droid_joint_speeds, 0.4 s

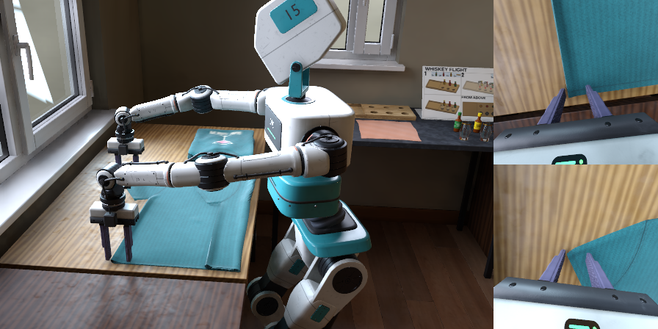R joints 87 35 -109 35 -74 77 -77, 604 -434 800, -1 0 -100, -96 27 1, 52. L joints 85 2 -102 32 97 -80 -75, 623 99 801, 0 0 -100, -96 27 0, 51. Torso joints 318. Base. Camera 508 1428 1651, -18 -90 -39, -98 19 2

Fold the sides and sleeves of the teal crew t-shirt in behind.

[0.00, 0.00, 0.00, 0.00, 0.00, -0.01, 0.00, 0.60, -0.01, -0.01, 0.00, -0.02, 0.00, 0.00, -0.01, 0.60, 0.000, 0.000, 0.000, 0.000]
